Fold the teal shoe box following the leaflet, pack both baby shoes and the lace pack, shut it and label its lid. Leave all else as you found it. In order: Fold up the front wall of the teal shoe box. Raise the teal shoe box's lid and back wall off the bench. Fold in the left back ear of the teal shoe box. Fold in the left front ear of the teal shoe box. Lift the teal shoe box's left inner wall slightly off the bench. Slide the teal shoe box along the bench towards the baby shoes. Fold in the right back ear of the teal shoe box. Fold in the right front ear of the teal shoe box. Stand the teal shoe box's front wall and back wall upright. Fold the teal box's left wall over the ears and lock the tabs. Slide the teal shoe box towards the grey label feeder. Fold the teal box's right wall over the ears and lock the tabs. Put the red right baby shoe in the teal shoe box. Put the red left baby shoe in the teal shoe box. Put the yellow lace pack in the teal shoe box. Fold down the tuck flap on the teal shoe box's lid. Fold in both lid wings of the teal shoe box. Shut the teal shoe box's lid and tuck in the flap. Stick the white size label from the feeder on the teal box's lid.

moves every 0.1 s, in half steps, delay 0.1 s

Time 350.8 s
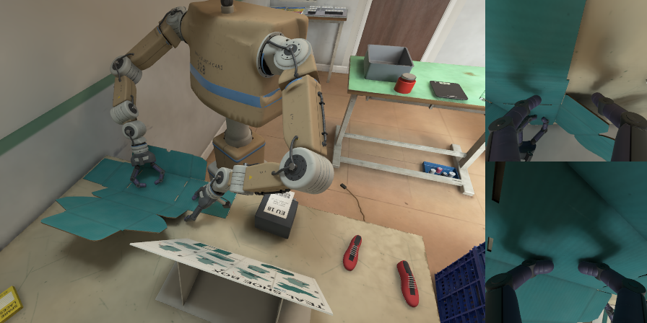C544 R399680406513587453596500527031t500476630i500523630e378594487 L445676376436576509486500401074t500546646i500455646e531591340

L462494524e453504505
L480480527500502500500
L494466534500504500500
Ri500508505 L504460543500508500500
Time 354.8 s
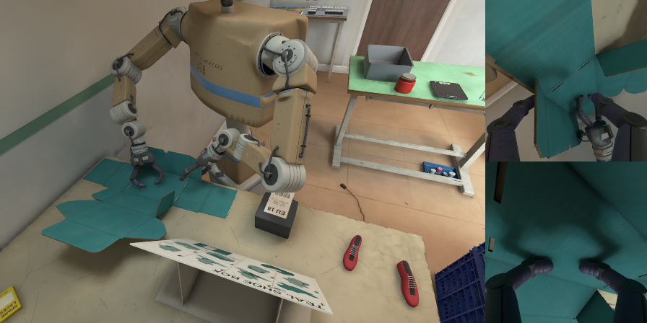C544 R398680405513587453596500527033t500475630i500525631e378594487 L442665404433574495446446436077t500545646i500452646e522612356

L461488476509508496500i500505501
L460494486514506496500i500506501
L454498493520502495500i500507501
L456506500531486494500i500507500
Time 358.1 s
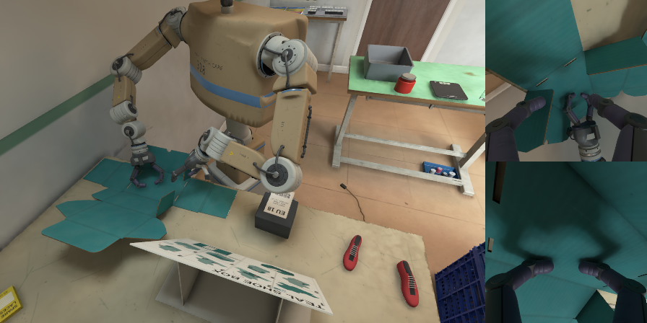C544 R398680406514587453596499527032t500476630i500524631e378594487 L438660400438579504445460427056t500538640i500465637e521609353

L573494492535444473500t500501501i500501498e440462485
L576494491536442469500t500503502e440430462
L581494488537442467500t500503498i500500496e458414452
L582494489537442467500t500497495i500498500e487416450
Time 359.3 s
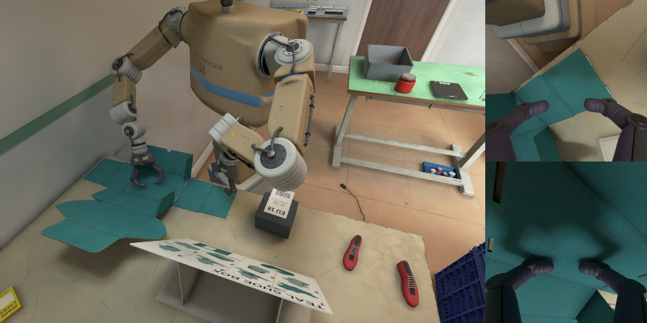C544 R398680405514587453596499527032t500476630i500524630e378594487 L474663390474596507563522425045t500532630i500469630e517585339

L522530473516434488500
L516554480511450491500
L510566488507470492500
L504556495501486490500
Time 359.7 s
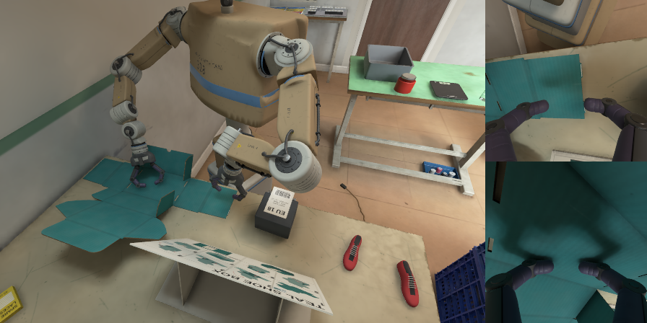C544 R398680405514587453596499527032t500476630i500524630e378594487 L478671384479598506590522463045t500532630i500469630e525587339

L498536499497496489500
L495520503496500491500
L493510504
L490502505
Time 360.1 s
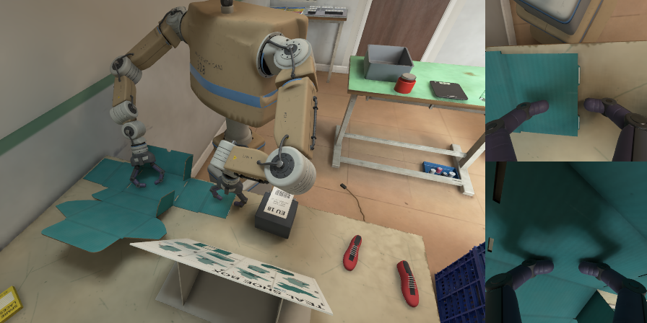C544 R398680405514587453596499527032t500476630i500524630e378594487 L479680383486599505594515469045t500532630i500469630e522592341

L485498508501500504500
L484496506500500506500
Ri500507505 L488494505500500506500
L491486504502500509500
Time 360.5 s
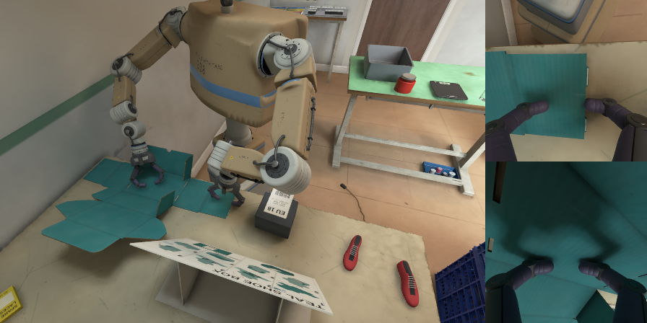C544 R398680405514587453596499527032t500476630i500524630e378594487 L476680384485599505594516469046t500533630i500469630e520593342

L493476504504500509500t500497500
L493464502t500495499
L488450505
L478436510t500493498
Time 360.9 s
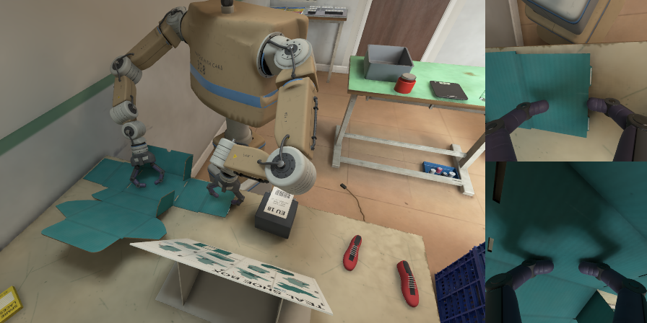C544 R398680405513587453596499527032t500476630i500524630e378594487 L475676384481598507593520469050t500536631i500469630e522591341

L465430513e440452493
L453432518t500492497e422436496
L449442518t500491497e423432500
L453458518t500491498e441448504
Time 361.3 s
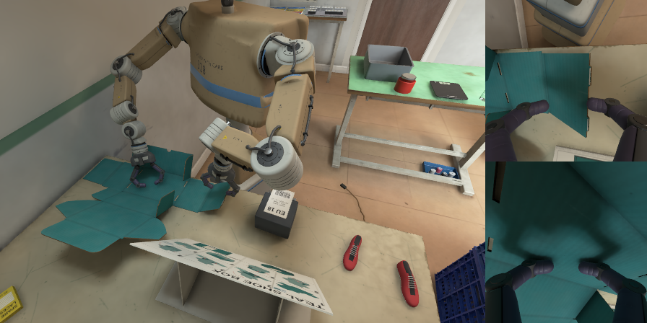C544 R398680405513587453596500527032t500475630i500524630e378594487 L470664386481598507593520469049t500535630i500469630e512582339

L478482510t500492500e472474502
L522508496
L556522485503500505500t500498502
L568520480506500516500t500500502e636536475
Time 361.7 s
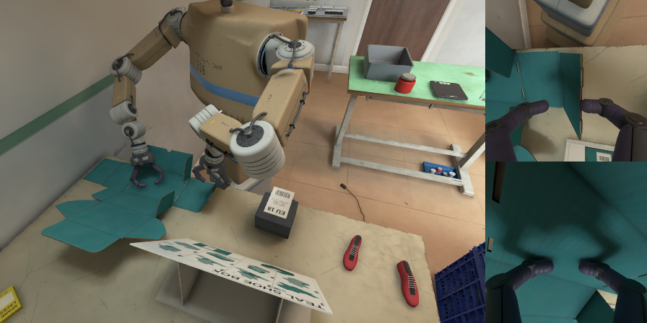C544 R398680405514587453596499527032t500476630i500524630e378594487 L466659387481598506593520469040t500527628i500469630e506575340

L558506481506500521500t500504501
L532498491502500513500t500505501
L509498498
Ri500508505
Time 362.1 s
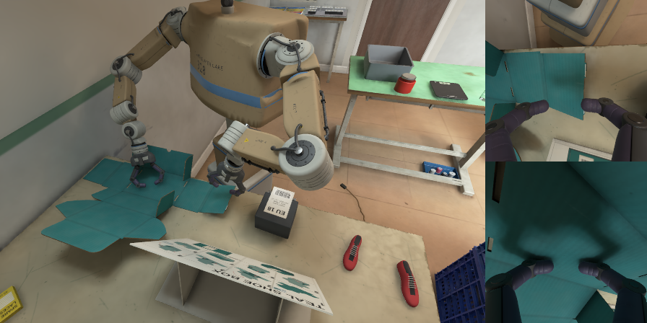C544 R398680405513587453596500527032t500475630i500524630e378594487 L477662384471595510590530470043t500529630i500469630e529580336

Lt500501500
Lt500501500
L499498502t500495500i500503500
L468508511498500493500i500505500
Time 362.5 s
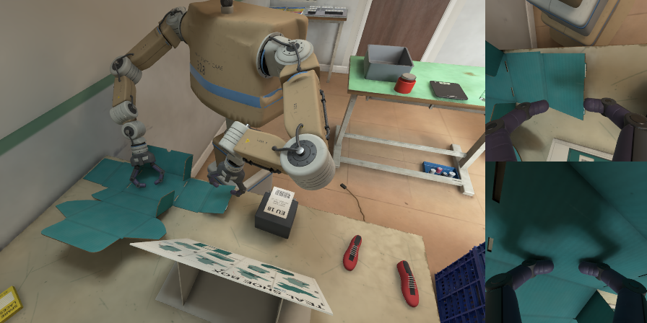C544 R398680405514587453596499527032t500476630i500524630e378594487 L477662384471595510590530470045t500531630i500469630e529580336

L429522523495502482500
L401532532491502474500t500499500i500502500
L400538535489500474500t500496498i500507497
L404544537491498474500t500501500i500501500e349498583
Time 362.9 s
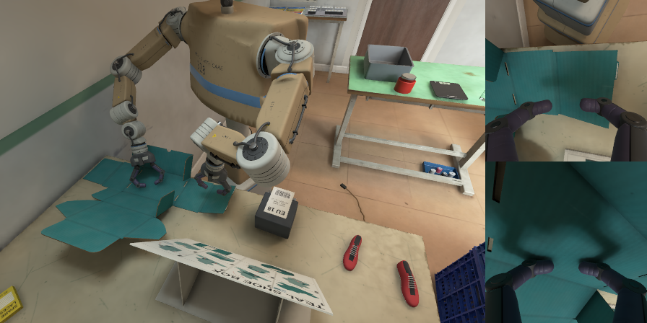C544 R398680405514587453596499527032t500476630i500524630e378594487 L462667388484598506593517468036t500526630i500474630e507582341

L411548533491500474500t500497499i500507498e368496595
L436544521492500483500t500501501i500498502e413506577
R505508504 L473540513e467520542
R503486503501502502500i500507506 L499530502
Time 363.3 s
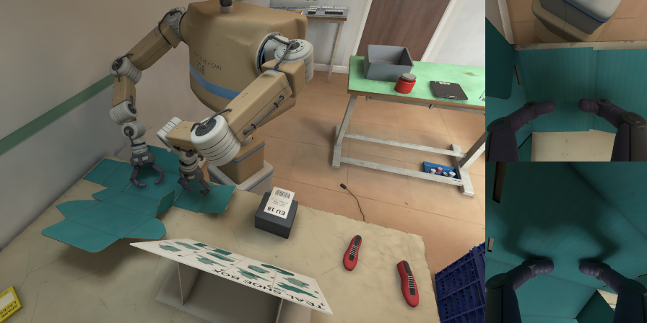C544 R398680405514587453596499527032t500476630i500525630e378594487 L447677394499600501595501468030t500524629i500478630e482583358

R503460505502504501500 L505522497
R502440509506524493500 L502510499
R499436516513550485500i500496497
R501442519517568478500t500501500i500494495
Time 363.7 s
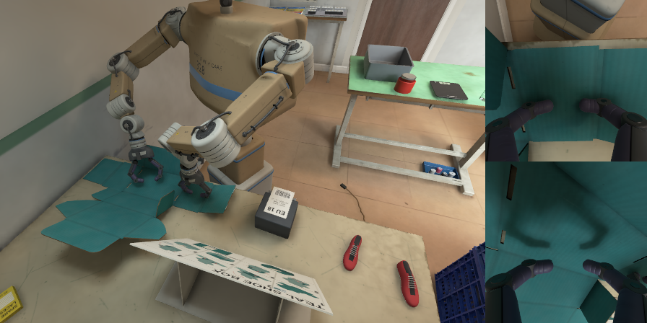C544 R398672407511588454599496516040t500475631i500531636e376591488 L447681393498600500595502468033t500525629i500475630e481585360

R500446521519572476500i500494495
R500446521519572476500 Lt500500501
R502444523519572476500i500498499
R503454532518570474500e495478490
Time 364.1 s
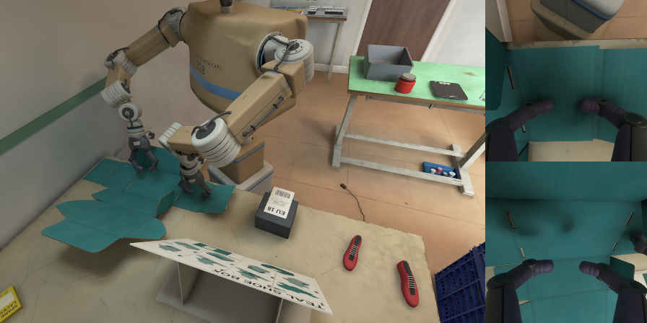C544 R398662411505592462592481465033t500476631i500525631e375588488 L447681393498600500595502468033t500525629i500475630e481586360

R506464543513572470500e487478509 Lt500500502i500499501
R508474550509572469500e480472525
R509476557509572469500e478468533
R509476557509572469500e481474538
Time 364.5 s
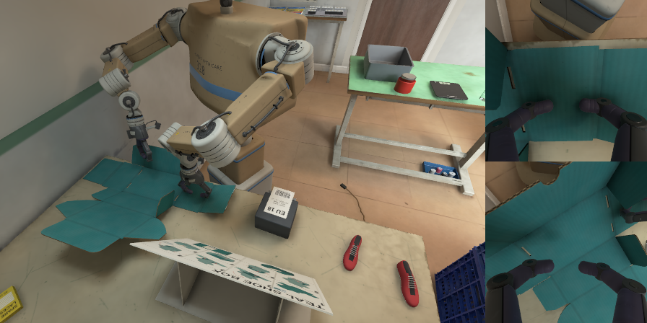C544 R399655420506594466558470424032t500476631i500524631e372584490 L447681393499600500595501468033t500525630i500475630e481586360

R509480555507570469500e483478543 Li500499501
R510484559508572467500e485484550 Lt500501502
R509490563510572467500e488490557
R509508569511566468500e496510563
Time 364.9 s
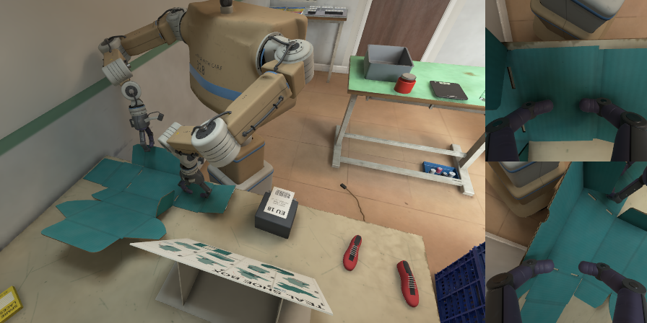C544 R400652432510594467507467406032t500476631i500524631e368579499 L447681393499600500595501468033t500525630i500475631e481585360

R508526571513558470500e501520569
R505546547506538479500e509532555
R499556510498518491500e514540529
R494550484495502496500e514538510
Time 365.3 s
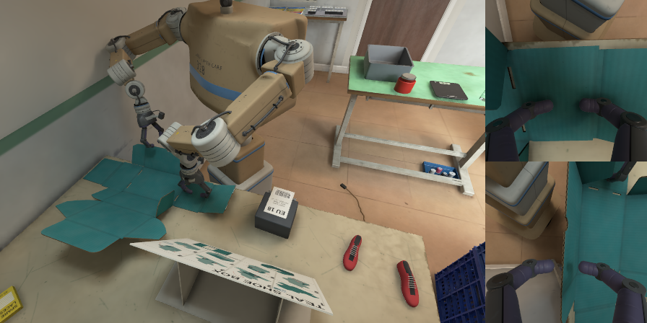C544 R401659443515594468470474408032t500476631i500524631e368582512 L447681393499600500595501468034t500525630i500475631e481586360

R491534474494496492500
R489514472495496488500
R488496469498496487500
R488488469500496485500
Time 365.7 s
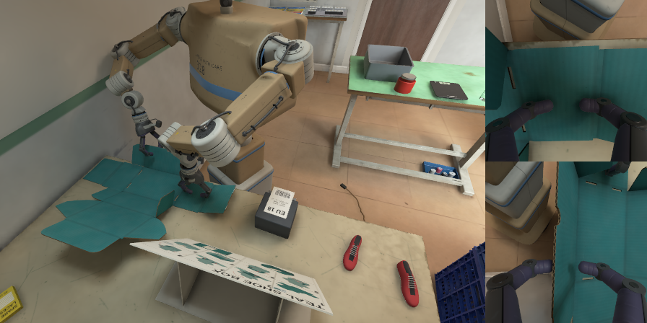C544 R399665438522591466469473409032t500476631i500524631e370588513 L447681393499600500595501468034t500526630i500475631e481586360

R489488474500496485500
R492492483 Li500498500
R498494493499498496500t500500499
hold
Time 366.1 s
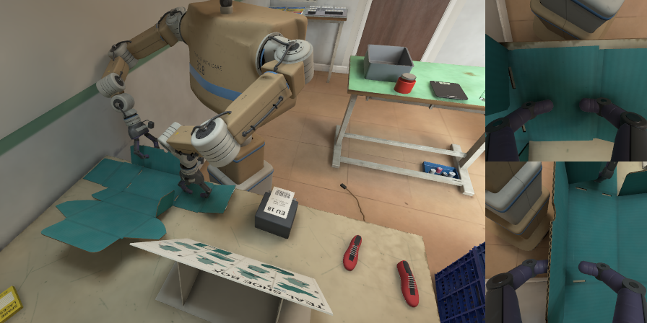C544 R397664433530589466469476408032t500476631i500524631e370587509 L447681393499600500595501468034t500525630i500475631e481586360

hold
Rt500499500i500496500 Li500500501
Ri500495500
Ri500495500
Ri500495500
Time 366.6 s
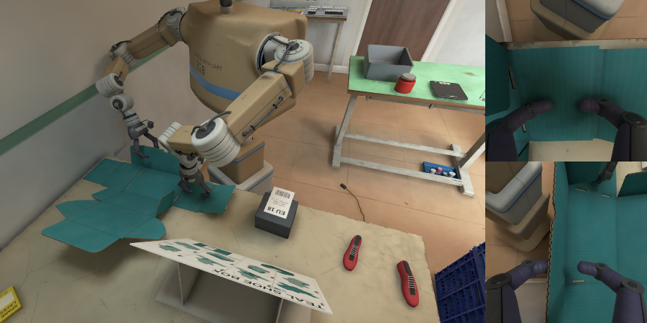C544 R397663433531589466469476408030t500475630i500522631e370587509 L447681393499600500595501468035t500526630i500474631e481586360

Ri500495500 Lt500501501
Ri500495500
Rt500501500i500495500 Li500501500
Ri500495500
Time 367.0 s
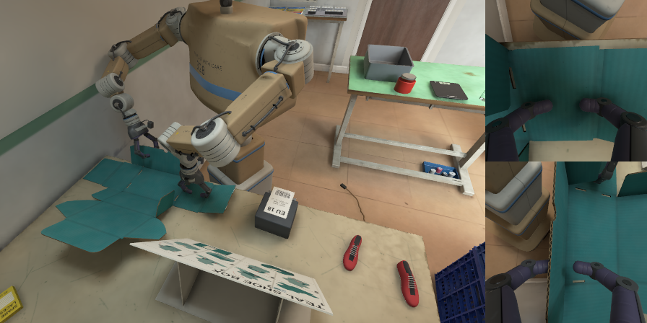C544 R397663433531589466469476408025t500475630i500516631e370587509 L447681393499600500595501468035t500526630i500474631e481586360

Ri500495500
Ri500495500
Ri500495500
Ri500495500
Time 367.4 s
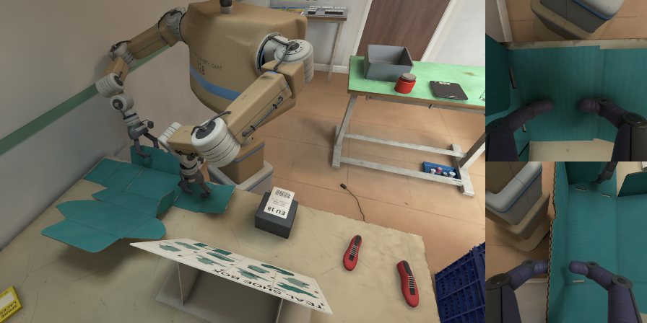C544 R397663433531589466469476408019t500475630i500511631e370587509 L447681393498600500595502468035t500526630i500475631e481586360

Rt500504500i500498499
Rt500510497i500492495
Rt500516493i500484488 Lt500500501
Rt500519490i500478482
